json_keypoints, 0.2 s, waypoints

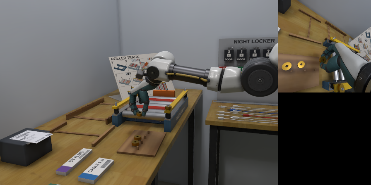R 644 -316 93, 0 0 -100, 93 -36 0, 19, tips 15 30 124, 24 64 125, 6 62 125, -10 42 56, -22 42 51. Base. Camera 310 523 380, 36 -91 -22, -93 -36 -4
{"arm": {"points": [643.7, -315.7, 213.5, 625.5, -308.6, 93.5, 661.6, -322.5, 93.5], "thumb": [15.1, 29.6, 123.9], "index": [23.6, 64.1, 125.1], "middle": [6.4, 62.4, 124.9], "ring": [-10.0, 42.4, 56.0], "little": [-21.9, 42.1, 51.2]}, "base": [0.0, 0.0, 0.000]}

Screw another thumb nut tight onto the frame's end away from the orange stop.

{"arm": {"points": [643.4, -315.1, 241.6, 631.8, -310.7, 121.6, 654.0, -319.2, 121.5], "thumb": [16.9, 48.4, 117.5], "index": [21.9, 52.6, 121.4], "middle": [6.0, 52.8, 121.0], "ring": [-10.5, 41.9, 56.6], "little": [-21.6, 42.1, 51.1]}, "base": [-0.1, 0.0, -0.001]}
